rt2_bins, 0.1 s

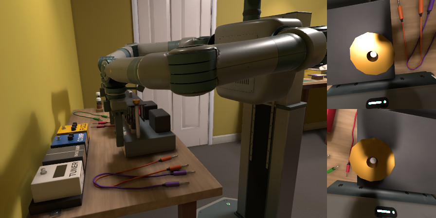R 527 -356 55, 1 0 -100, 20 98 0, 0. L 578 -101 54, 1 -1 -100, 19 98 0, 0. Base. Camera 797 628 377, -46 -85 -26, -87 49 -3

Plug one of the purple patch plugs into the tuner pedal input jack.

0 132 127 133 128 128 128 255 132 127 133 128 128 128 255 128 128 128
